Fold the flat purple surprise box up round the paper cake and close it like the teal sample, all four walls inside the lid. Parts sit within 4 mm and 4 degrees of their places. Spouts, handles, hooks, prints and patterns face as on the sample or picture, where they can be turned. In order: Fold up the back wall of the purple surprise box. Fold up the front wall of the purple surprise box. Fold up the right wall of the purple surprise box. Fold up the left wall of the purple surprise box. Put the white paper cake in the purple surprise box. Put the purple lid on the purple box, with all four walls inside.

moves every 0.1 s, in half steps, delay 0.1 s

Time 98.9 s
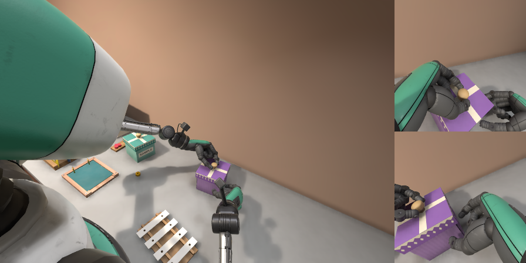C533 R532642373464554576590500543026t515519624i515575625m506544574r490540566l479539560e518631241 L524627390556563446430501429011t516471624i515434625m507455563r490458556l478459551e403576374

Lt500506500i500495500m500502508r501503505l501502506
Lt500501500i500501500m500500506r500501506l501502505
R501496497 L500494500i500502500m500499504l500500503
R502492493 L499484503m500499503r500499503l500500502
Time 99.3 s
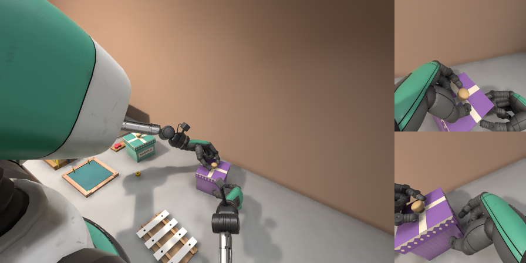C533 R532642373464554576590500543026t515519624i515575625m506544574r490540566l479539560e518631241 L524627390556563446430501429021t515479624i515427625m507457571r490460562l479461556e403576374

R507484483 L494466506r500500502l500500502
R510472473 L490448509
R516462465 L481434519
R519454460 L468426530r500500501e469460502
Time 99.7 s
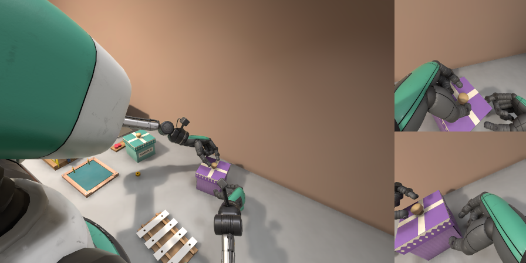C533 R533639370464554576590500543026t515519624i515575625m506544574r490540566l479539560e519630239 L523621391556563446430501429020t515478624i515428625m507456574r490460565l478461559e401573375

R519454460 L462424538e468464500
R517458463 L464430537
R515468470 L470446531
R510478480e517490482 L478462522
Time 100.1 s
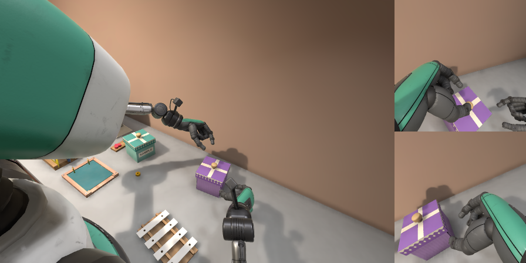C533 R537630362464554576590500543026t515519624i515575625m506544574r490540566l479539560e523628232 L516606398556563446430501429020t515478624i515428625m507456574r490460566l478461559e395566375

R505486490e513494489 L489478510
L495492504
hold
hold
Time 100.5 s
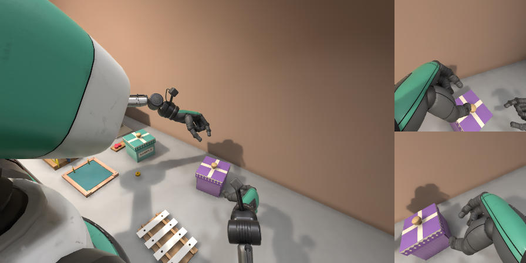C533 R538627359464555576590500543026t515519624i515575625m506544574r490540566l479539560e526627230 L513601401556563446430501429020t515478624i515428625m507456574r490460566l478461559e393564374

hold
hold
hold
hold
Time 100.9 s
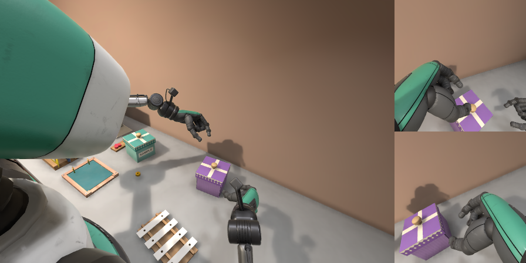C533 R538627359464555576590500543026t515519624i515575625m506544574r490540566l479539560e526627230 L513601401556563446430501429020t515478624i515428625m507456574r490460566l478461559e393565374

hold
hold
hold
hold
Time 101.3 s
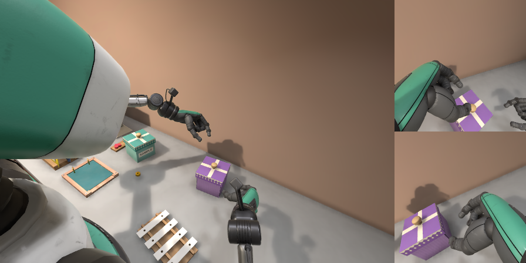C533 R538627359464554576590500543026t515519624i515575625m506544574r490540566l479539560e526627230 L513601401556563446430501429020t515478624i515428625m507456574r490460566l478461559e393565374

done
